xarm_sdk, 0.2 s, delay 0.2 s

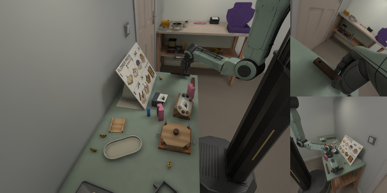R 384 -300 44, 6 -1 -100, 13 -99 2, 16, tips 20 35 149, 26 72 150, 5 69 150, -16 65 145. Base. Camera 299 803 677, 27 -73 -62, -95 -31 -4
arm.set_servo_cartesian([384.1, -300.4, 44.3, 179.0, -3.1, 7.3])
arm.set_gripper_position(118)
arm.move_thumb(20.3, 35.5, 148.8)
arm.move_index(26.5, 72.3, 150.2)
arm.move_middle(5.1, 69.0, 149.6)
arm.move_ring(-16.1, 65.3, 145.3)
base.move(0.0, 0.0, 0.0)

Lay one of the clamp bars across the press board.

arm.set_servo_cartesian([393.9, -280.0, 124.4, 179.1, -3.1, 18.6])
arm.set_gripper_position(10)
arm.move_thumb(22.5, 61.9, 140.1)
arm.move_index(26.2, 57.1, 145.0)
arm.move_middle(5.6, 61.7, 146.5)
arm.move_ring(-15.7, 61.8, 143.9)
